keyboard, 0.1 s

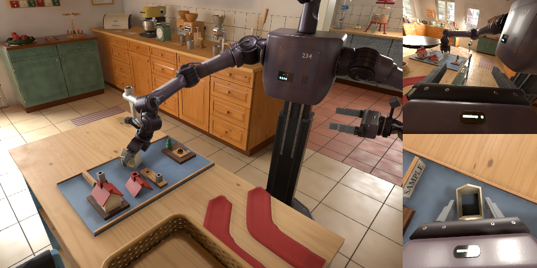R -301 656 961, -52 84 16, 30 0 95, 70. L 460 394 807, -84 7 55, 54 -6 84, 110. Base. Camera 712, 0 50 87, 100 -1 0

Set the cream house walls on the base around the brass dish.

R> f4
